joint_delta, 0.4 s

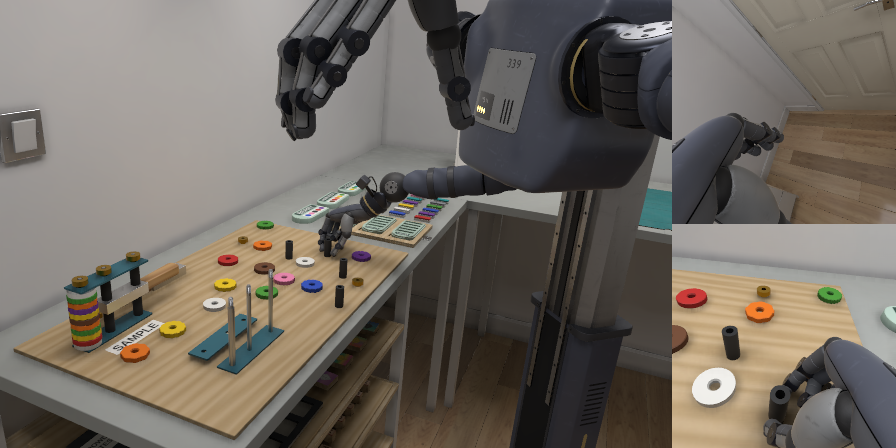R joints -44 3 39 111 44 -32 24, 238 -471 877, 43 26 -86, 52 -85 1, 11, tips 15 29 124, 15 65 125, 6 44 74, -10 40 66, -21 39 60. L joints 70 74 -30 107 79 -98 25, 480 414 1362, 0 0 -100, -100 0 0, 96, tips 15 12 123, 21 -106 124, 4 -106 125, -13 -107 122, -28 -104 102. Torso joints 870. Camera 623 767 1423, -29 -89 -35, -96 29 4

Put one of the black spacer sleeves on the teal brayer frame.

R500500500500500499500492t500505500i500494500m500500500r500500500l500500500
